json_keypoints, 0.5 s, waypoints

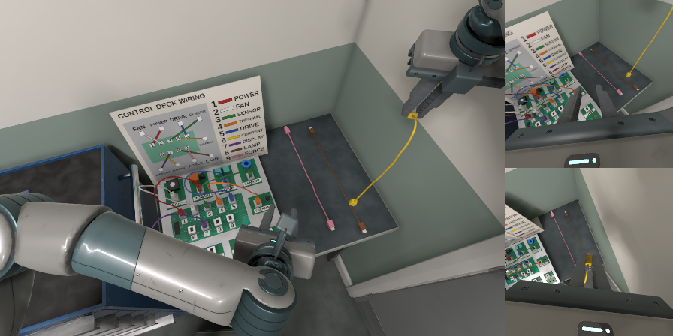R 669 -534 407, 21 -7 -98, -30 -95 0, 15. L 525 -271 259, 69 -20 -69, -27 -96 0, 37. Base. Camera 335 -225 805, 49 2 -87, -4 -100 -5
{"right": {"points": [643.6, -526.4, 524.1, 673.7, -517.8, 407.0, 663.3, -550.9, 407.0]}, "left": {"points": [441.9, -247.1, 342.8, 517.1, -298.4, 259.5, 532.7, -243.6, 259.3]}, "base": [0.0, 0.0, 0.000]}

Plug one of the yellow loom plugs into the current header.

{"right": {"points": [654.6, -442.9, 570.3, 664.9, -439.4, 450.4, 649.4, -452.1, 450.4]}, "left": {"points": [441.7, -247.2, 342.9, 516.8, -298.5, 259.6, 532.4, -243.8, 259.4]}, "base": [-0.1, 0.1, 0.000]}
